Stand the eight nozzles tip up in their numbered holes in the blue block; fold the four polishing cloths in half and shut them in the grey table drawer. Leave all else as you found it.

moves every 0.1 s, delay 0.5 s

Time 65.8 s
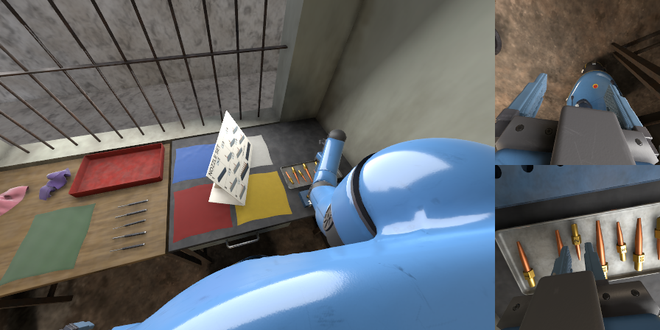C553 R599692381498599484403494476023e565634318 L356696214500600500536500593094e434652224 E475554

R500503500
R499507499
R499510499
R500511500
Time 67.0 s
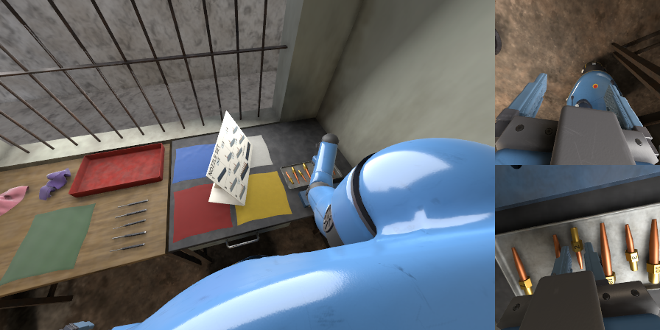C553 R598700381504599483402501478023e563635318 L356696214500600500536500593094e433652224 E475554

R500500500500500500476
hold
hold
hold
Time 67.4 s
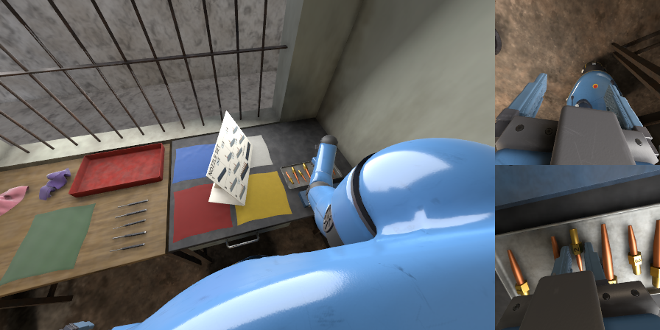C553 R598702381504598483402500478023e563635318 L356696214500600500536500593094e433652224 E475554

hold
hold
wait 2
R499492500501499504500
R498484500502498508500
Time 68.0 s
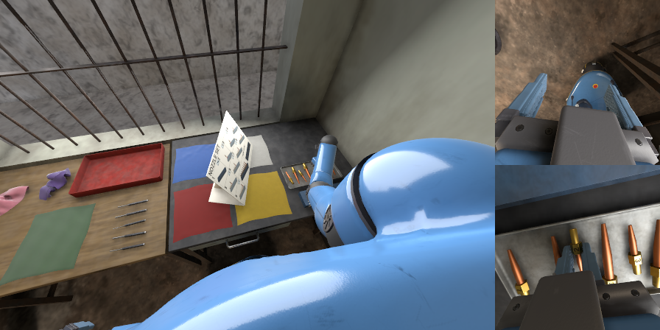C553 R598702381504598483402500478017e563635319 L356696214500600500536500593094e433652224 E475554

R497479499504498512500
R496478497506497514500
R496479496508497515500
R496482496508497516500
R496485497509497515500
R496486496511498514500
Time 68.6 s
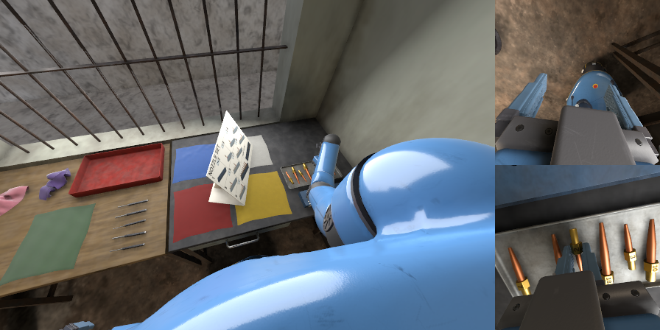C553 R598698381499599485403495476017e564635318 L356696214500600500536500593094e433652224 E475554

R496487495512498514500
R496489495512498513500
R496489495513499512500
R496490495514499511500
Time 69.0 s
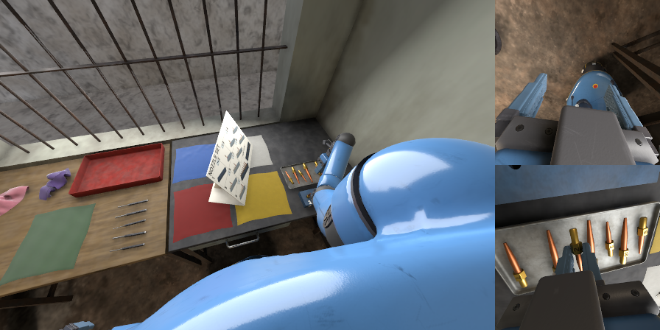C553 R596690380480598494406479471017e568636314 L356696214500600500536500593094e433652224 E475554

R497491495515499510500
R497491494515500509500
R497491494515501508500
R497492494516501507500
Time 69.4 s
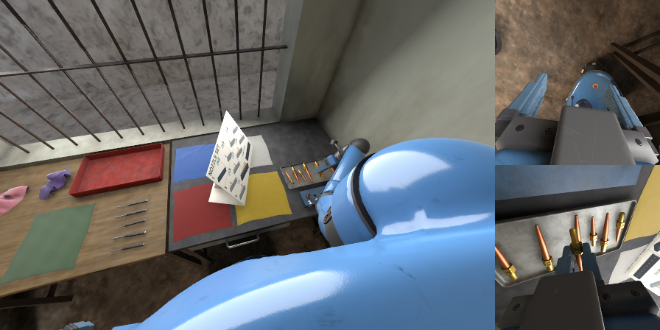C553 R594685378460591509414466463017e571638308 L356696214500600500536500593094e433652224 E475554

R498493493516501506500
R498493493517501506500
R498493493517502505500
R499494492517503504500
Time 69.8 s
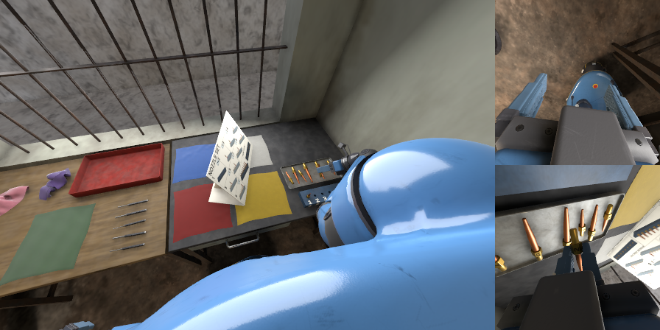C553 R593680375445578530421462453017e570642300 L356696214500600500536500593094e433652224 E475554

R499494492517504503500
R498495492517504502500
R498495491517504502500
R499495490517505501500
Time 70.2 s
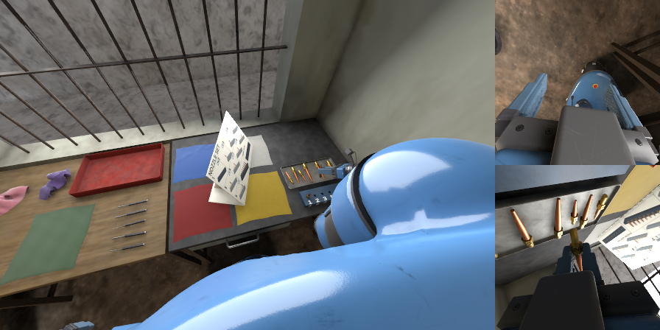C553 R592677373439565546423466446017e567645292 L356696214500600500536500593094e433652224 E475554

R499496489517505500500
R499498487516505500500
R498500482514505499500
R495503476511505499500
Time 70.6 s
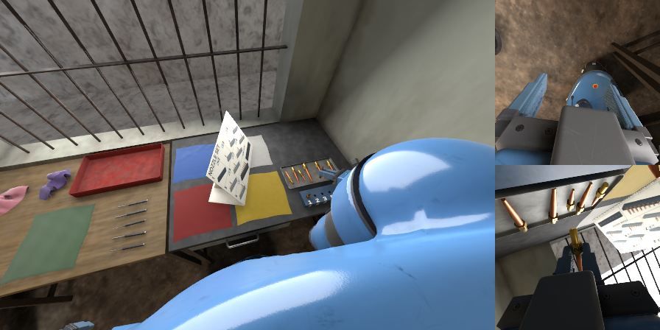C553 R591674369439544566421479442017e561649284 L356696214500600500536500593094e433652224 E475554

R493510470506503500500
R491518467502500500500
R491521475
R492521485
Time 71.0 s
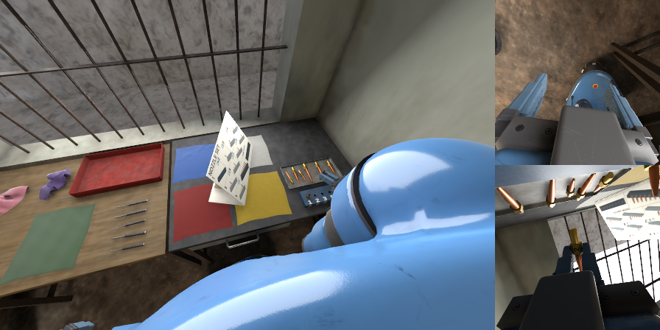C553 R591672365444528578418492444017e554651277 L356696214500600500536500593094e433652224 E475554

R494518494
R496513499
R498506500
R500501500
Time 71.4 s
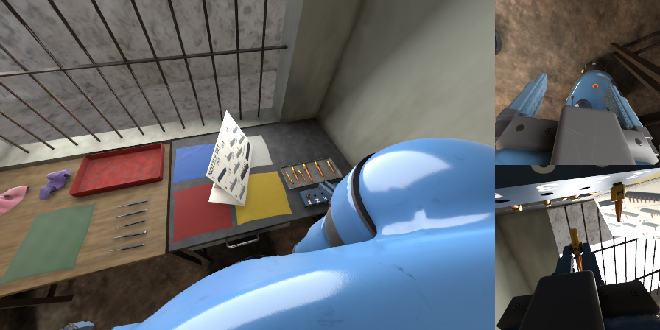C553 R588677352449517584414500448017e545652271 L356696214500600500536500593094e434652224 E475554

hold
hold
hold
R500500500
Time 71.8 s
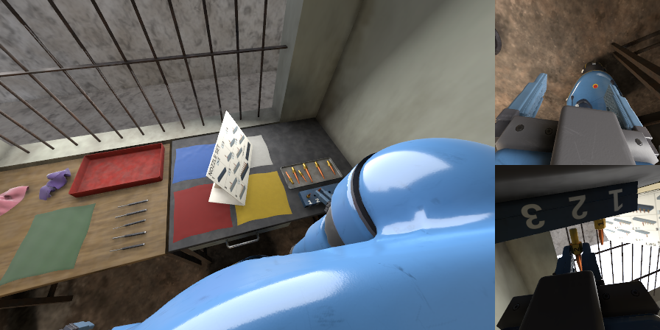C553 R585685348449517584415500448017e544652270 L356696214500600500536500593094e433652224 E475554

R500501500
R500502500
R500503500
R500504500
R500504500
R500504500
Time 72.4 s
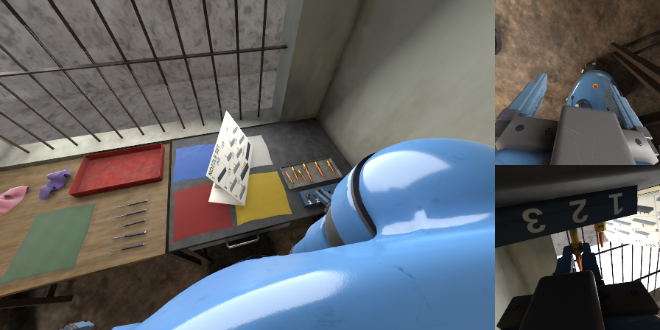C553 R585685348448517584415500448017e544652270 L356696214500600500536500593094e433652224 E475554

R500504500
R500504500
R500504500
R501504500
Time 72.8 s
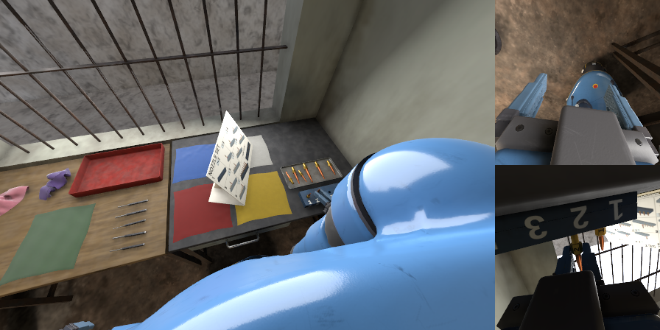C553 R585687348448517584415500448017e544652271 L356696214500600500536500593094e433652224 E475554

R501504500
R500504500
R500504500
R500504500
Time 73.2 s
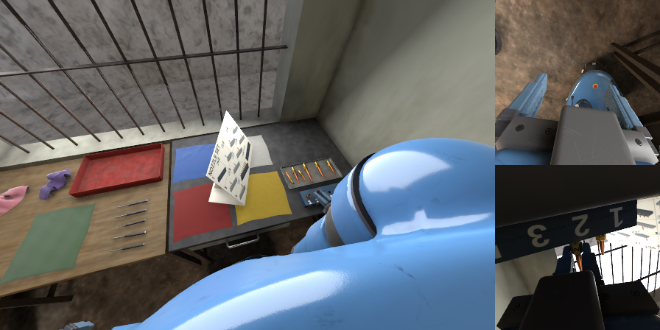C553 R585689348448517584415500448017e545652271 L356696214500600500536500593094e433652224 E475554

R500504500
R500505500
R500500500
hold
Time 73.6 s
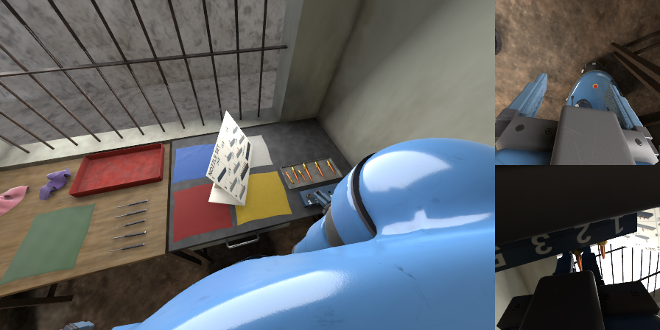C553 R585691348448517584415500448017e545652271 L356696214500600500536500593094e433652224 E475554

hold
hold
hold
hold
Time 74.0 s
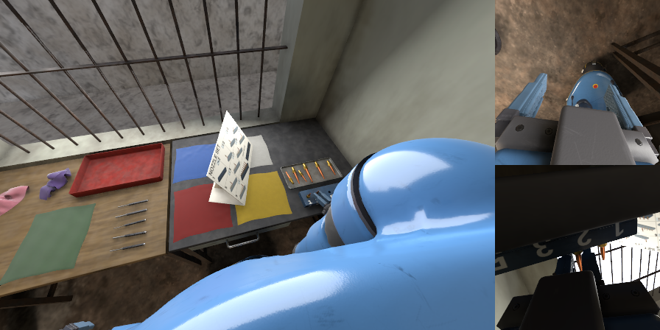C553 R585691348448516584415501448017e547652272 L356696214500600500536500593094e434652225 E475554

R500500500500500500510
R500500500500500500508
hold
hold
